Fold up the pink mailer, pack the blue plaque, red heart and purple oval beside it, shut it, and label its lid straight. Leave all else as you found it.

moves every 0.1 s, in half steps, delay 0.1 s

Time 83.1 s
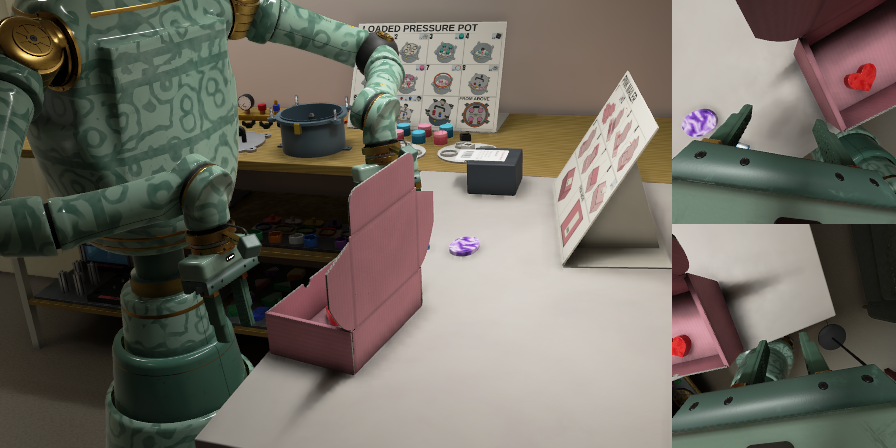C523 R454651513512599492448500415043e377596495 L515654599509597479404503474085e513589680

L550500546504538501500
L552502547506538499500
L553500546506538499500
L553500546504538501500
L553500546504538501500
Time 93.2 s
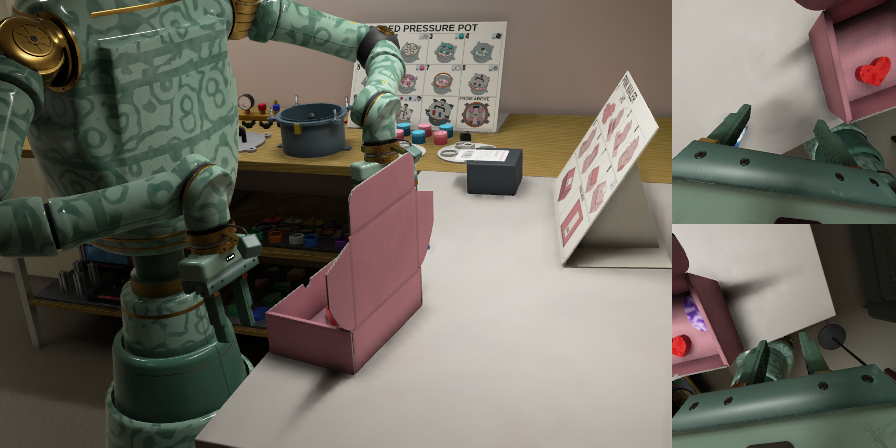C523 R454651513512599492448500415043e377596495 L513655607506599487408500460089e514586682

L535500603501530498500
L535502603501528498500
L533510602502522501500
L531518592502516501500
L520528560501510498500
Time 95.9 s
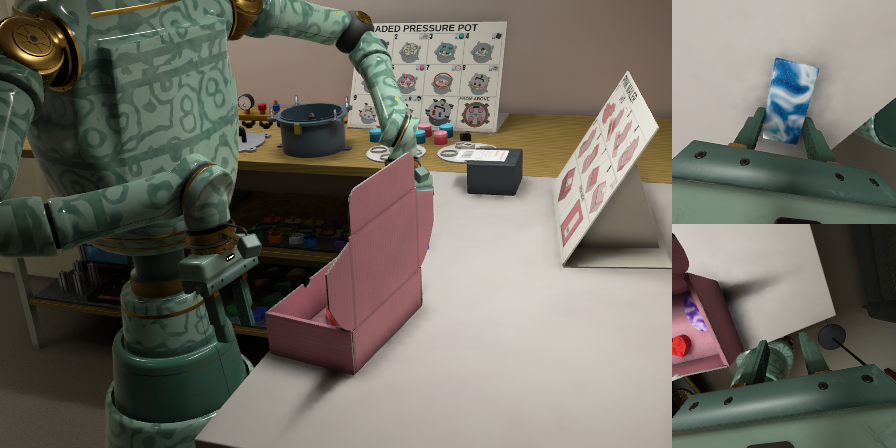C523 R454651513512599492448500415043e377596495 L522677645502599487401500485051e502582709

L500500500500500500490
L500500500500500500490
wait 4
L500478500
L500452500
L498426499
L497410495
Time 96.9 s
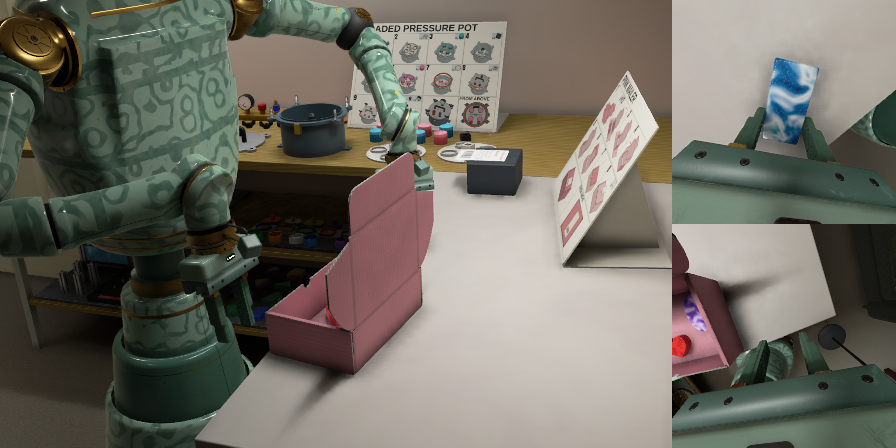C523 R454651513512599492448500415043e377596495 L522672645502599487401500485051e502579711

L491418470500508500500
L484438441498518499500e520492478
L479466418500524497500
L477488404500528497500
L475498400498528496500
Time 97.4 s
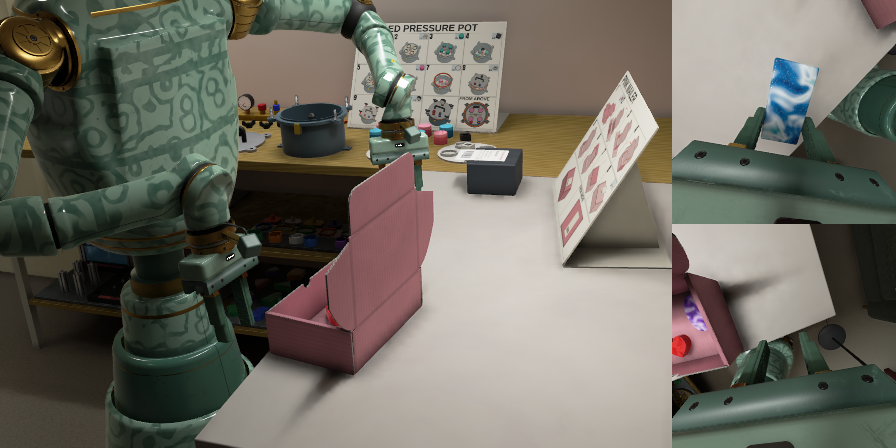C523 R454651513512599492448500415043e377596495 L519654634502599486400502496051e505575708

L475500400497528495500
L474500402498528496500
L474498402498528496500
L474498402498528496500
L476500403499528494500
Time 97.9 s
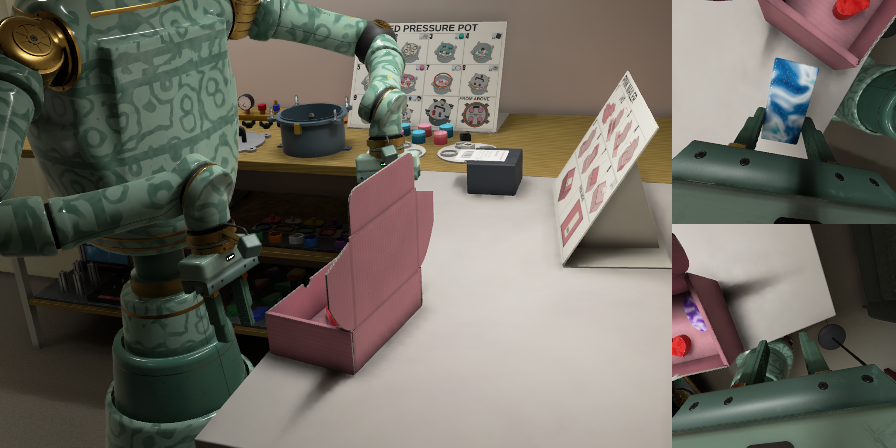C523 R454651513512599492448500415043e378596495 L513654607502599485403505523051e513585686

L476498403499528494500
L474498402498528496500
L474498402498524496500
L475498407497518497500
L481498428497510497500
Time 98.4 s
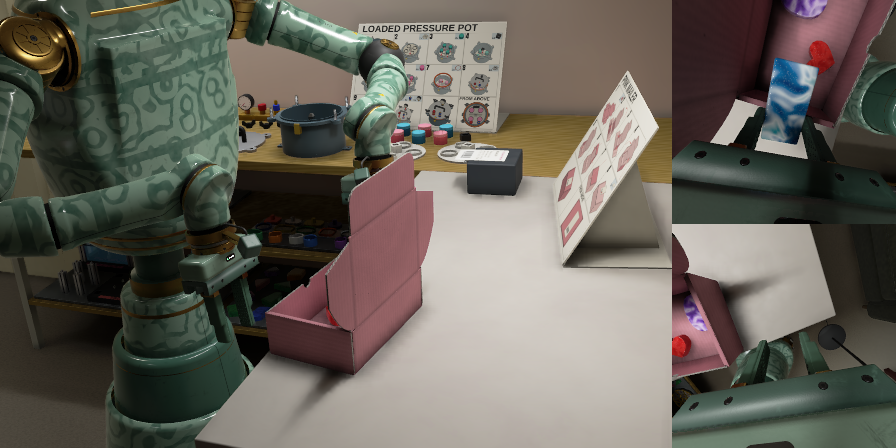C523 R454651513512599492448500415043e378596495 L506654579502599484412509547051e515590659

L489498453498504499500
L495500478
hold
hold
hold
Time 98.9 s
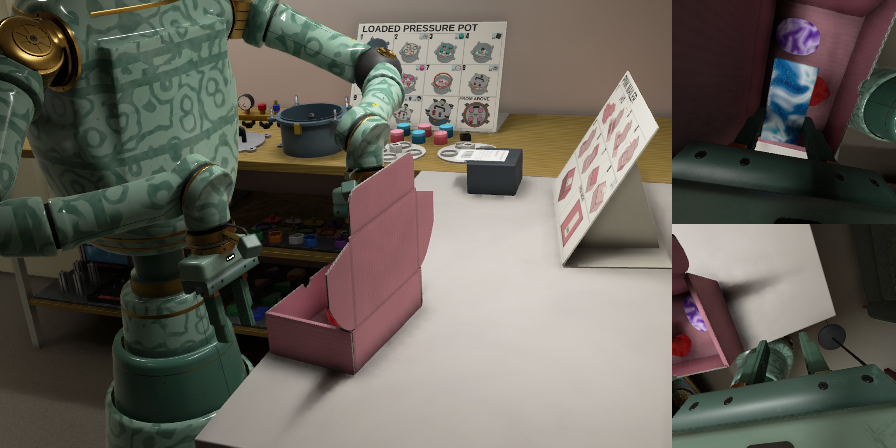C523 R454651513512599492448500415043e378596495 L503655568502599483415510552051e513591648

hold
hold
L504512501
L508530499
L508548496
L505562497
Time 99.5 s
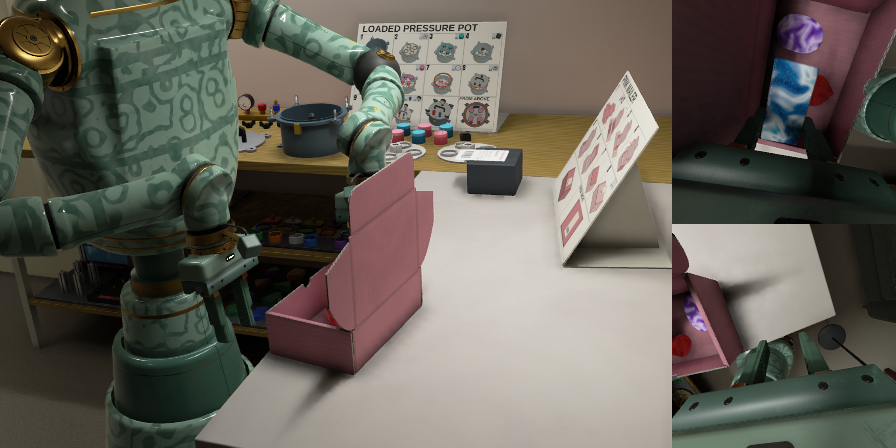C523 R454651513512599492448500415043e377596495 L504658568502599483415510552051e512593648

L501568498
L499566502
L499548502
L499526502500500500510
L499510502500500500508
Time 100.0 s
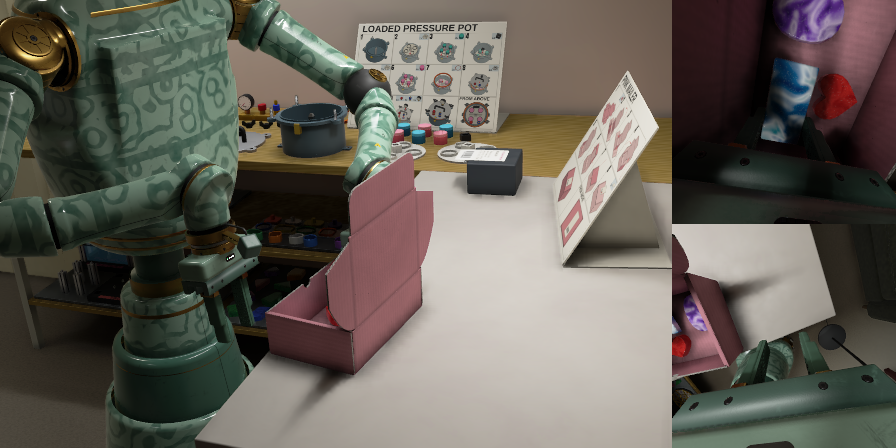C523 R454651513512599492448500415043e377596495 L505674567501599483415510552051e507601646

hold
hold
hold
hold
R506496499500492500500 L500478500
R513492497500484500500 L500452500
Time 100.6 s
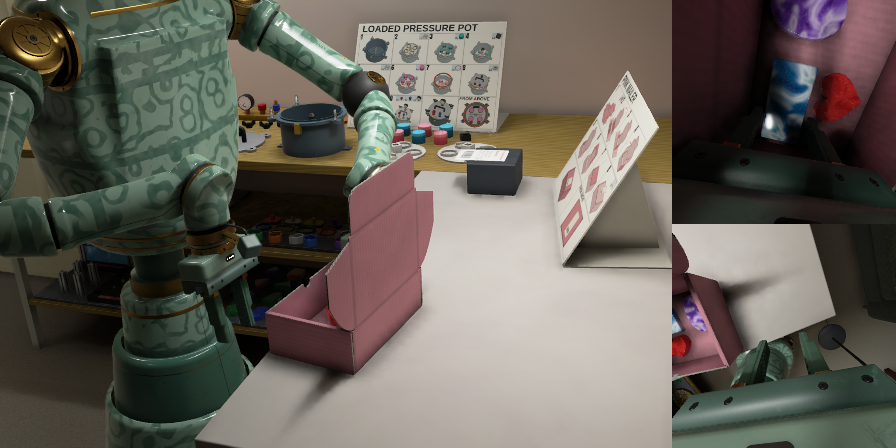C523 R454651513512599492449500414043e377596495 L505675567501599483415510552059e506601646

R518488497501474498500 L502428501
R522486495501466498500 L501412506
R525486495500462500500 L505406519500500503500
R525486495500462500500 L513412539501500506481
R528484494501462498500 L520428560501500506500
